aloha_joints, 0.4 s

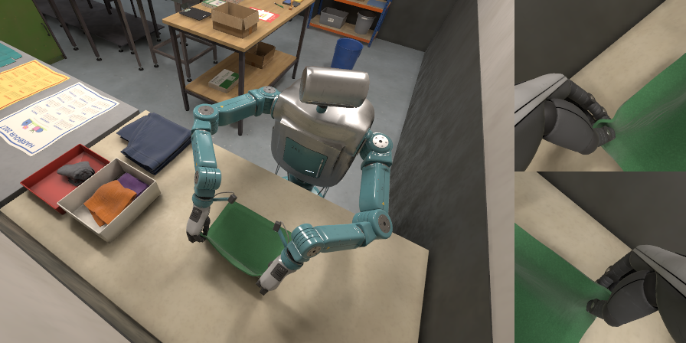R joints 112 25 -92 72 73 -65 52, 705 -120 890, -6 10 -99, 100 3 -6, 0, tips 15 41 123, 21 55 125, 5 54 124. L joints 91 23 -56 73 53 -79 41, 706 127 888, -6 -17 -98, -100 5 6, 0, tips 17 -41 123, 21 -56 125, 4 -53 123. Torso joints 156. Base. Camera 917 165 1684, -55 -28 -79, -54 84 7
[1.589, 0.397, -0.980, 1.273, 0.922, -1.385, 0.712, 0.00, 0.017, -0.041, 0.123, 0.021, -0.056, 0.125, 0.004, -0.053, 0.123, 1.950, 0.437, -1.612, 1.261, 1.270, -1.136, 0.916, 0.00, 0.015, 0.041, 0.123, 0.021, 0.055, 0.125, 0.005, 0.054, 0.124, 0.156, 0.000, 0.000, 0.000]

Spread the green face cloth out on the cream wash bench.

[1.615, 0.262, -0.999, 0.939, 0.924, -1.285, 0.562, 0.00, 0.018, -0.058, 0.116, 0.020, -0.045, 0.120, 0.004, -0.052, 0.122, 1.872, 0.290, -1.596, 0.935, 1.317, -1.089, 0.732, 0.00, 0.017, 0.058, 0.116, 0.020, 0.042, 0.120, 0.005, 0.050, 0.122, 0.156, 0.000, 0.000, 0.000]
